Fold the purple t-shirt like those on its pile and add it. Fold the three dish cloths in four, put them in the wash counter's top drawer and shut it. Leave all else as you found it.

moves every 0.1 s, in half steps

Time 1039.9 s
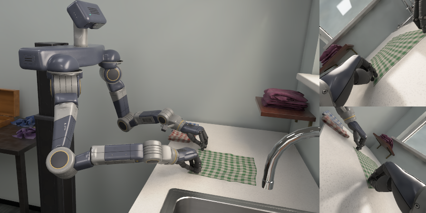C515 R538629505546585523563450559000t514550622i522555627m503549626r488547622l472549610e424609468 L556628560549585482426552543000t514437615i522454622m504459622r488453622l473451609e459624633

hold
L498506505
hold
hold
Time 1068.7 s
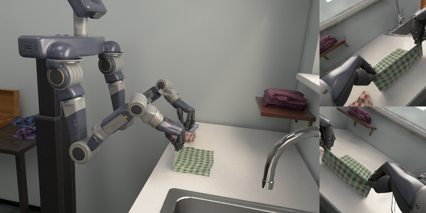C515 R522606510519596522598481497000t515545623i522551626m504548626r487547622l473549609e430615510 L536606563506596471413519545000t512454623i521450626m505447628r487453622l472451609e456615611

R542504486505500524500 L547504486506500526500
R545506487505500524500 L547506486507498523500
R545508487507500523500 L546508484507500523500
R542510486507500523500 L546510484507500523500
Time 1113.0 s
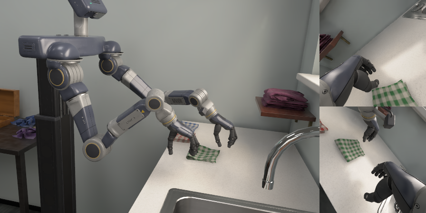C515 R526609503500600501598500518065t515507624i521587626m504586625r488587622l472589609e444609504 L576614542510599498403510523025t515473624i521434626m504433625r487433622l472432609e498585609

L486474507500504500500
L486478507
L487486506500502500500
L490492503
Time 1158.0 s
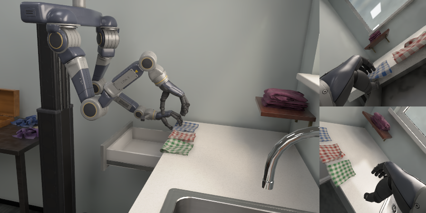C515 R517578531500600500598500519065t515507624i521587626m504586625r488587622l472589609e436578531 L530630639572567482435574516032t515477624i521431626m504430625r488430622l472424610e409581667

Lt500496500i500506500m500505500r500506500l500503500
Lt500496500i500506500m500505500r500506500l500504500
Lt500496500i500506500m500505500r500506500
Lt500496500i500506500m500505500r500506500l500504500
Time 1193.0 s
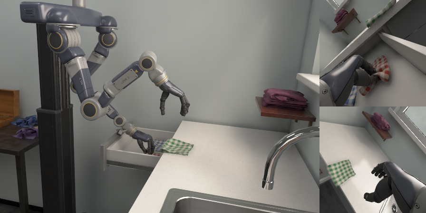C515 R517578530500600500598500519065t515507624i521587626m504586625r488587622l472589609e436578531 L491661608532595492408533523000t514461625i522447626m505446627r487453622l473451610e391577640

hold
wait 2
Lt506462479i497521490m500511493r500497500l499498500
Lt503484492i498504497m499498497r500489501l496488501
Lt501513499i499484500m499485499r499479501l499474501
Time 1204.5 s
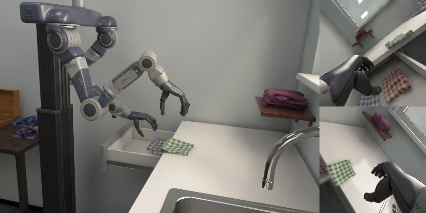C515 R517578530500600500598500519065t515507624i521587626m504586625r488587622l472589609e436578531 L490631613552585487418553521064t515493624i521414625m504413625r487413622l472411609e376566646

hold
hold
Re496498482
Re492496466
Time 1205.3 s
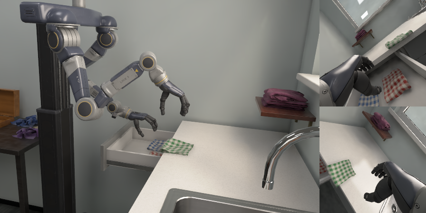C515 R517578530500600500598500519065t515507624i521587626m504586625r488587622l472589609e433576521 L490631613552585487418553521064t515493624i521414625m504413625r487413622l472411609e377566646

Re491486458
Re491484455
Rt500502500m500499500l500499500e492482453 Li500502500m500501500r500501500
R496500502t500506500i500491500m500495500r500496500l500495500e490488467 L496498502t500491500i500510500m500509500r500509500l500508500
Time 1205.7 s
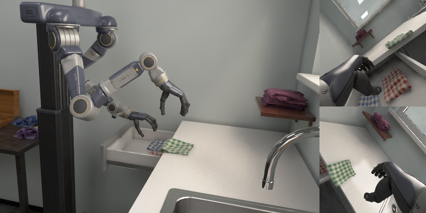C515 R517578530500600500598500519063t515508624i521586626m504586625r488587622l472588609e431573511 L490631613552585487418553521063t515492625i521415625m504414625r487414622l472411609e377566646

R494502505501502497500e488500490 L493496504t500495500i500503500m500501500r500506500l500507500
R489508510501504493500t500505500i500496500m500495500r500495500l500496500 L490494507498500496500t501481498i500509500m500504500r500505500l500506499
R483516515500504491500t500504500i500497500m500495500r500495500l500495500 L485492510499500494500t500497500i500505500m500505500r500505500
R476524519500506487500t500504500r500495500 L479490512498500492500t500498500m500505500l500504500
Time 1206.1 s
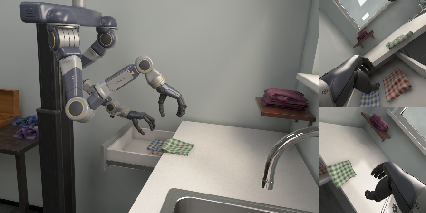C515 R514581532505600501599495516050t515514624i521578626m504579625r488580622l472581609e427575512 L487629615554583486420556521043t515480624i521425625m504421625r487423622l473420609e375565648

R471530523501508484500t500504500i500496500m500499500 L473488518497500490500m500505500l500503500
R468534527502510481500t501513498i500492499m500497499 L468486520497502488500t500490498i500505499m500502499
R467538532500512478500t500504500i500498500m500498500 L463486520497502488500t501477495i500511498m500504499
R468542534500512478500t500497500i500503500m500499500 L462488523497500488500t500496500i500502500m500502500
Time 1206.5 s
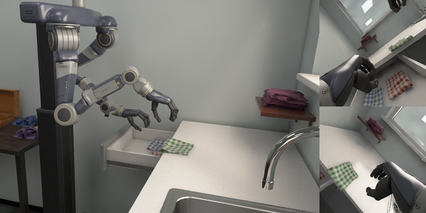C515 R508589538521598501598479508038t516522624i521573625m504576625r488578622l472579609e410584527 L481626618561578484425563520024t516467622i521432624m504425624r487424622l473423609e371560652

R468542536500512478500 L460490524496500487500t500510502i500495501m500500501
R470542535502512477500 L460490522496502487500
R473542536502512477500 L458492523498502487500
R475544535500512478500 L458496523498500487500
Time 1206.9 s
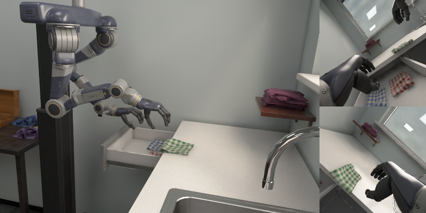C515 R503598546537593499593463499045t515517624i521577625m504577625r488578622l472579609e390585557 L472624623568571481432570519041t515481624i521425625m504425625r487424622l473423609e367555656

R474546537500510478500 L457498521497500488500
R475548539498510479500 L457498521497500488500
R477550540498510479500 L455500522497502490500
R479548544498510477500 L453500523498502492500
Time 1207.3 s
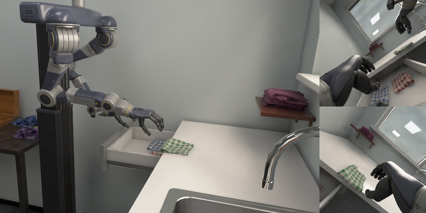C515 R498608554552585495585448493045t515517624i521577625m504577625r488578622l472579609e375576572 L462623628573565479438576518041t515481624i521425625m504425625r487424622l473423609e365551658

R480548545498510477500 L451500522498500492500
R484546541498510477500 L451500522497500490500
R489544537498510477500 L448500521497502490500
R493540530497508481500 L449502518497502490500
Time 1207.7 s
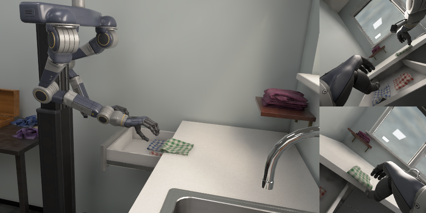C515 R495618563565575489575434488046t515517624i521577625m504577625r488578622l472579609e370572574 L451623633578559477444581517041t515481624i521425625m504425625r487424622l473423609e364548660

R498536523497508484500 L448502517496500491500
R503532514498508487500e514510493 L446504513496500491500
R503528512500506491500e516512488 L444508514497500490500
R504524509499506494500e516512492 L446510513498500492500
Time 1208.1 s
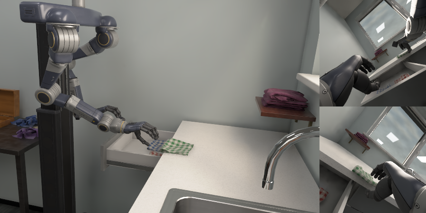C515 R496624567570569485568428485046t515517624i521577625m504577625r488578622l472579609e372574573 L439624637582553476450585515041t515481624i521425625m504425625r487424622l473423609e364548661

R505522506498506496500 L450510511498500492500
R504518505498504496500 L458510509498500492500
R504512503500504496500 L466510508499500494500
R503508501 L476506505498500496500
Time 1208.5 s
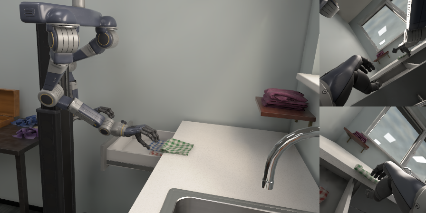C515 R497628568572567482565426483046t515517624i521577625m504577625r488578622l472579609e376576573 L430626639584548476454588513041t515481624i521425625m504425625r487424622l473423609e366551660

R502504499 L486504503
R502502499500500500500 L492502502
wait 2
R499500498
hold
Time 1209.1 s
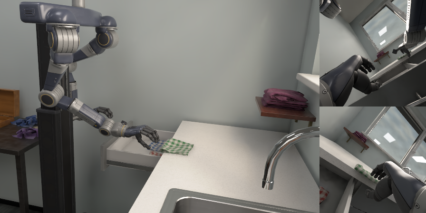C515 R497628568572567482565426484046t515517624i521577625m504577625r488578622l472579609e376576573 L429626639584548475454588513041t515481624i521425625m504425625r487424622l473423609e366552660

hold
L501500497
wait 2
R502500499
R505500497
R512502497
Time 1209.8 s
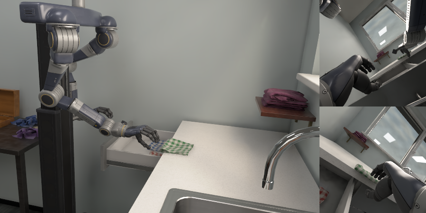C515 R497628568572567482565426483046t515517624i521577625m504577625r488578622l472579609e377576572 L429626639584548475454588513041t515481624i521425625m504425625r487424622l473423609e366552660

R518502496
R524502495
R528502493
R528502493
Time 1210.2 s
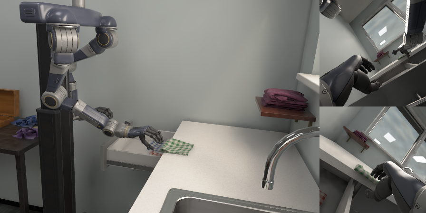C515 R502629567572567482565426483046t515517624i521577625m504577625r488578622l472579609e381578572 L429626639584548475454588513041t515481624i521425625m504425625r487424622l473423609e366552660

R527502491
R527502491
R528500493
R526500494
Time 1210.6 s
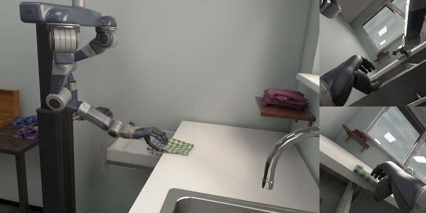C515 R508629565572567481565426484046t515517624i521577625m504577625r488578622l472579609e386580571 L429626639584548475454588513041t515481624i521425625m504425625r487424622l473423609e366552660

R520502495
R513500496
R505500497
hold
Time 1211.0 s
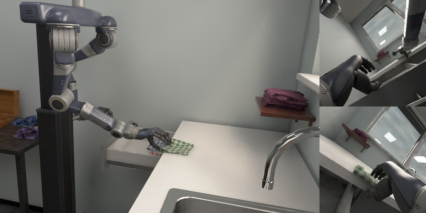C515 R511629564572567482565426484046t515517624i521577625m504577625r488578622l472579609e389581570 L429626639584548475454588513041t515481624i521425625m504425625r487424622l473423609e366552660

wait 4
R501500497
hold
hold
hold
Rt500505500i500495500m500495500r500495500l500495500
hold
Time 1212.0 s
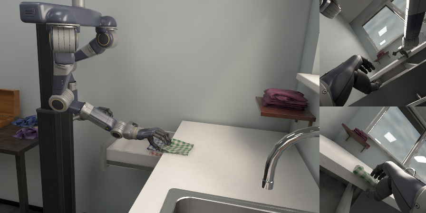C515 R512629564572567482565426484041t515519624i521575625m504574625r488575622l472577609e389581570 L429626639584548475454588513041t515481624i521425625m504425625r487424622l473423609e366552660

Ri500495500r500494500l500495500
Rt500504500i500495500m500496500r500494500l500495500
Ri500495500m500496500r500494500l500495500
Rt500503500i500495500m500496500r500494500l500495500
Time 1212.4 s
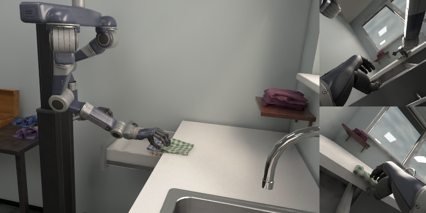C515 R512629564572567482565426484030t515523624i521568625m504569625r488568622l472570609e389581570 L429626639584548475454588513041t515481624i521425625m504425625r487424622l473423609e366552660

Rt500503500i500495500m500496500r500494500l501495500
Rt500504500i500495500m500496500r500494500l501495500
Rt499504500i500495500m500496500r500494500l500495500
Rt499504500i500494500m500496500r500494499l500495500
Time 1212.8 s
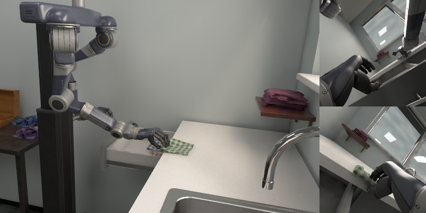C515 R512629564572567482565426484021t515527624i521562626m504564625r488560622l472564609e389581570 L429626639584548475454588513041t515481624i521425625m504425625r487424622l473423609e366552660

Rt500504500i500494500m500496500r500494499l500495500
Rt500504500i500494500m500495500r500495500l500495500
Rt500504500i500494500m500495500r500496500l500495500
Rt500504500i500494500m500495500r500495500l500495500
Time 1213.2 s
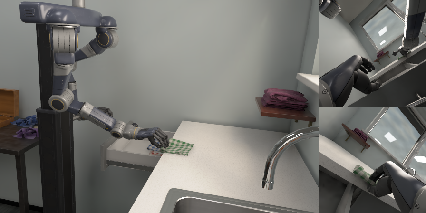C515 R512629564572567482565426484010t515532624i521555626m504558625r488554622l472558609e389581570 L429626639584548475454588513041t515481624i521425625m504425625r487424622l473423609e366552660

Rt500505500i500493499m500495500r500495500l500494500
Rt500505500i500493498m500495500r500495500l500494500
Rt500506500i500493498m500495500r500495500l500494500
Rt500508499i500498499m500495500
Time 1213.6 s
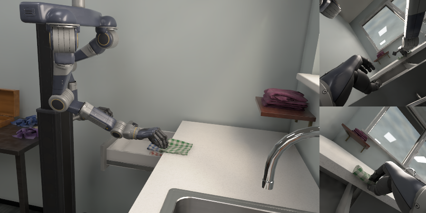C515 R512629564572567482565426484004t515533626i521552626m504553626r488549622l472550610e389581570 L429626639584548475454588513041t515481624i521425625m504425625r487424622l473423609e366552660

R500502500t500503499m500494500
R500502500500500500500t500505498i500498499m500496499
Rt502520493i499489496m501495497r500499499
R500504500t504535485i498482492m501492494
Rt505544477i497477488m501489493
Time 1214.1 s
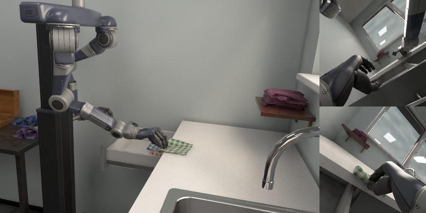C515 R512629564572567481564425484001t516536625i522552626m504551626r487548622l472549609e389581570 L429626639584548475454588513041t515481624i521425625m504425625r487424622l473423609e366552660

hold
Rt504541477
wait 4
R500504500
hold
hold
R499504498
hold
